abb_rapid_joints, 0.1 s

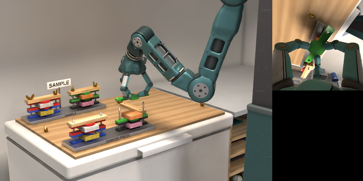R joints -34 10 127 -28 -104 -150, 399 150 136, 1 -1 -100, -98 20 -1, 41, tips 0 -32 138, 24 14 137, -24 14 138. Torso joints 748. Base. Camera -779 1239 618, 70 -66 -27, -69 -73 -1
MoveAbsJ [-33.5,9.7,126.5,-28.2,-103.6,-150.0], vmax, fine, tool0;
g_MoveTo 41.5;
Set_thumb [0.0,-31.9,138.1];
Set_index [24.0,13.8,137.5];
Set_middle [-23.9,13.8,137.5];
Set_torso [747.5];
Set_base [0.0,0.0,0.0];

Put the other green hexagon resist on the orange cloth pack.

MoveAbsJ [-37.0,8.6,127.8,-26.7,-103.4,-151.2], vmax, fine, tool0;
g_MoveTo 27.0;
Set_thumb [0.0,-21.4,132.6];
Set_index [13.0,3.8,130.4];
Set_middle [-12.9,3.8,130.4];
Set_base [-0.1,0.0,0.0];
